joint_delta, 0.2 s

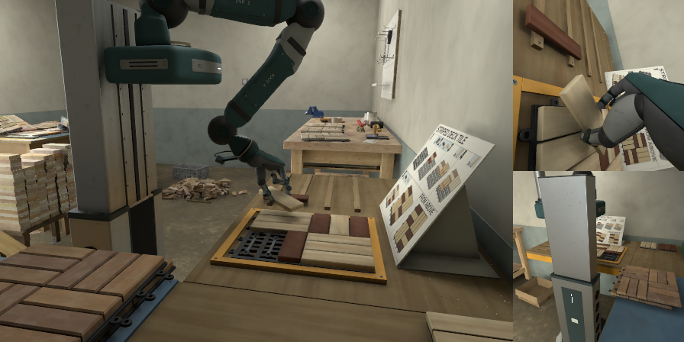R joints -23 86 136 -92 -30, 321 109 79, 36 -17 -92, 68 73 13, 26, tips 15 19 124, 15 74 125, 6 44 63. Torso joints 918. Base. Camera 483 -857 366, -22 95 -22, 97 23 0

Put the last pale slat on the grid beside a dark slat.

R639525508458524485t501515497i502486497m500500501 B500500500
